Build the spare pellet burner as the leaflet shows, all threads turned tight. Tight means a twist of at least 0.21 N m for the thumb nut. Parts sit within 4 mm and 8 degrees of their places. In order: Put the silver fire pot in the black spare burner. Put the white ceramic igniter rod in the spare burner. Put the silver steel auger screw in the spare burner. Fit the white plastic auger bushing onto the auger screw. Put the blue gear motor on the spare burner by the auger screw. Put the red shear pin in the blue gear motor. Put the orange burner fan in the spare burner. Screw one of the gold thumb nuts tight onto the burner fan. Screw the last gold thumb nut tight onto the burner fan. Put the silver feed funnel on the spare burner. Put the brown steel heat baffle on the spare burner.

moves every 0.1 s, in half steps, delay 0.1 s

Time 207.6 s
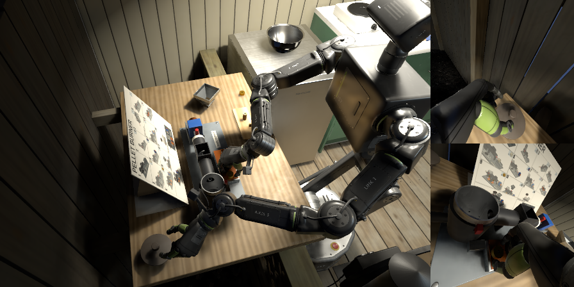C551 R518731405501600499407502536022t515521624i515572625m506543573r490540564l478540558e553682473 L468715330426565515519500598035t515488624i515419625m506456574r490460566l479461560e584678333

R502496498500476500500r500500502
R502498498500458500500m500500501l500500501
R502498498500444500500
R502496498500448500500r500500501e490488541
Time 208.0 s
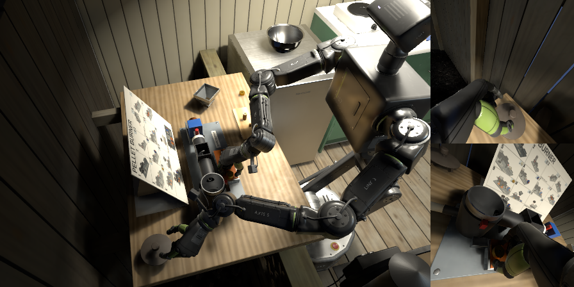C551 R518731404502600500400502504021t515521624i515572625m506543574r490540566l478540559e551681479 L468715330426565515519500598035t515488624i515419625m506456574r490460566l479461560e584678333

R504496498498460500500l501499501
R504496498498476500500
hold
R502498502
